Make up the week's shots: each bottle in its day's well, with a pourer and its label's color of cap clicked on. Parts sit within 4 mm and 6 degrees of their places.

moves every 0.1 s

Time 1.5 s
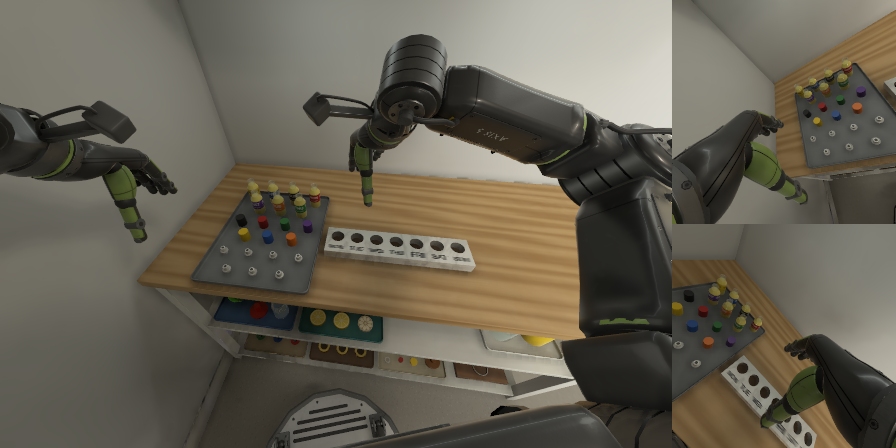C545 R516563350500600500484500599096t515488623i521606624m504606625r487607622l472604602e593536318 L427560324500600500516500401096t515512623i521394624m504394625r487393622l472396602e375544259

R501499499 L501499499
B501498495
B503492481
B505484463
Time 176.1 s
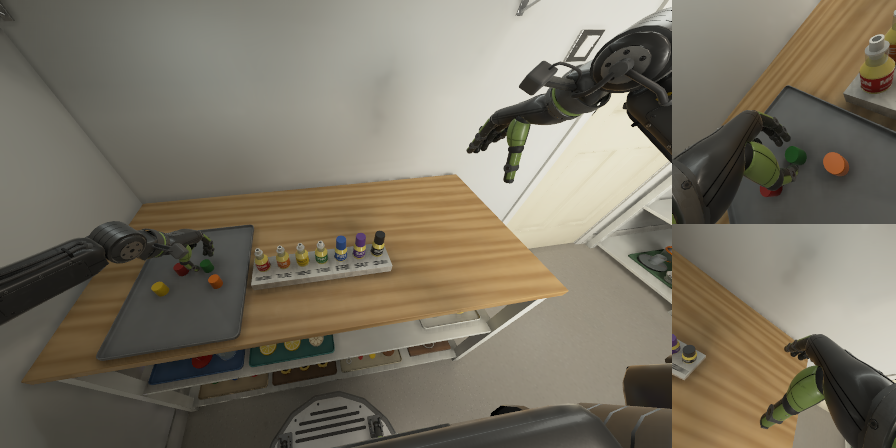C545 R583557360500600500484500599096t515488623i521606624m504606625r487607622l472604602e628545283 L406628348500600500482500402038t515480624i524427625m506427625r490460566l478461559e375562257

L499512498t500498500i500501500m501500500
L500510498t501489498i500504499m500504499r500500498l501500499
L500506499t500497500i500504500m500504500r499500500l501500501
Li500503501m500503501
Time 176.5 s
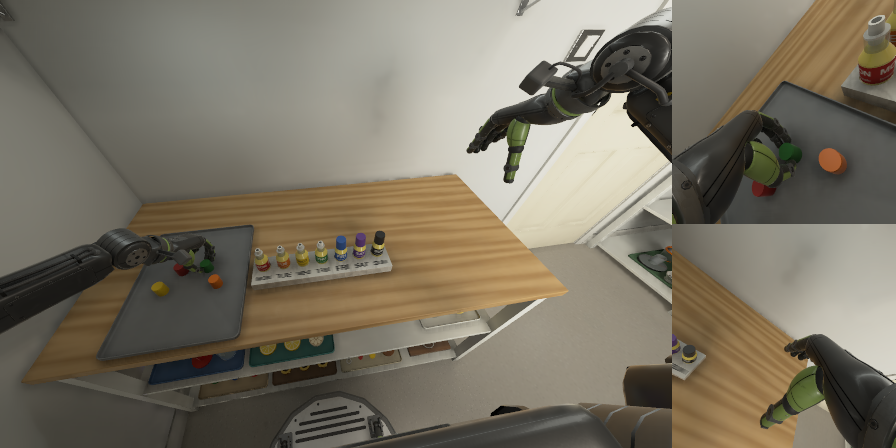C545 R583557360500600500484500599096t515488623i521606624m504606625r487607622l472604602e628545283 L406633348500600500482500402026t516472623i524431625m506431624r490460565l479461559e375564257

Lt499500501i500503501m500503501r500500501
Lt500498501i500497500m500504501
Lt500497500m500505500
Li500503499m500501499
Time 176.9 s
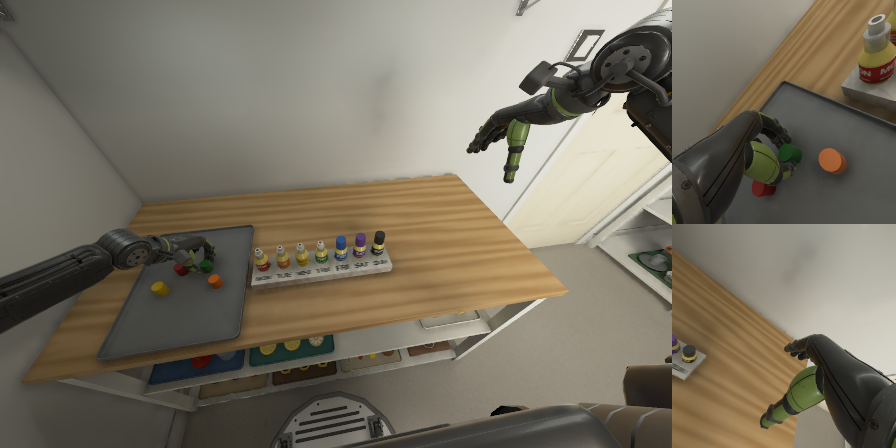C545 R583557360500600500484500599096t515488623i521606624m504606625r487607622l472604602e628545283 L406633348500600500482500402025t515473625i524430625m506435626r490460566l479461560e375564257

Lt501489497i499509499m500504498r500500498l500500498
Lt501482494i499513497m500507496r500500497
L501496499t502481494m500509497l500500497
L501484500i499511497m500510496r500500497l501500497
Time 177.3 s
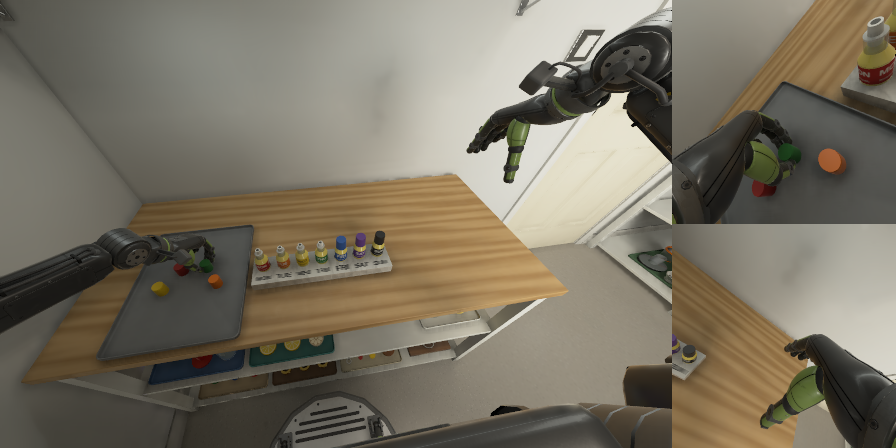C545 R583557360500600500484500599096t515488623i521606624m504606625r487607622l472604602e628545283 L406633348500600500482500402021t515470624i524435625m506435625r490460564l479461558e375564257

L502470500r500500497
L508458500m499509497r500500497l501499498
L516453500r500500497l500500498e499484503
L526455501t502480494l500500498
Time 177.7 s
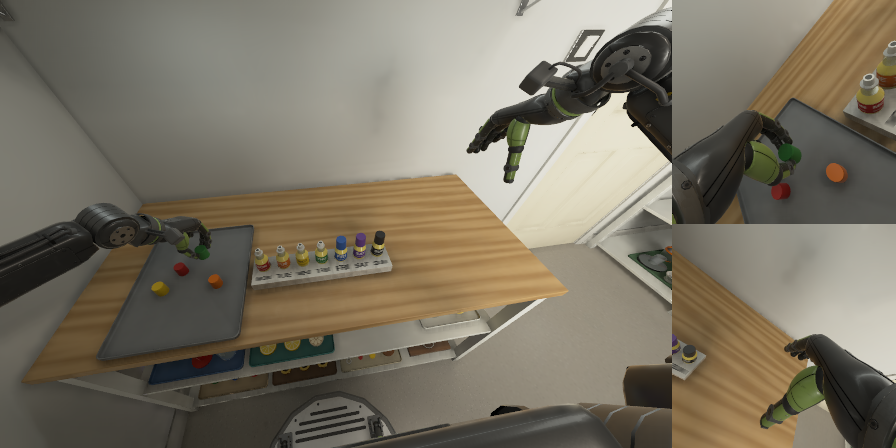C545 R583557360500600500484500599096t515488623i521606624m504606625r487607622l472604602e628545284 L411615349500600500482500402020t515471624i524435625m506436625r490460560l479460554e374559256

L535461502500500500500r500499497l500500498
L543470502l500499498
L548479503t503478492i498512496m500510496l500499498
L552488503t503480494i498511497r499499498
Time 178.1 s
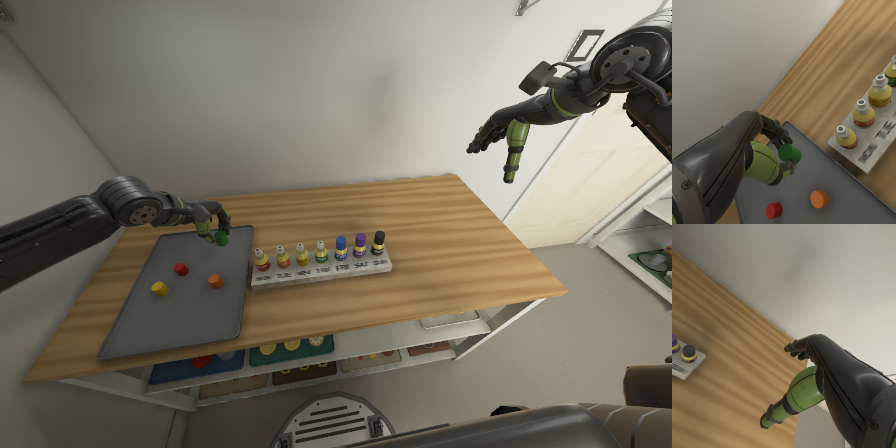C545 R583557360500600500484500599096t515488623i521606624m504606625r487607622l472604602e628545283 L427604350500600500482500402020t515470624i524435625m506435625r491459558l479459552e377556265

L553494502t502483495i498510497m500508497l500499499e518499532
L553498501t502484495r499499499l500499499e521499533
L554499502i498509497m500507497r500498499e525500535
L554499502t502484495e528501535
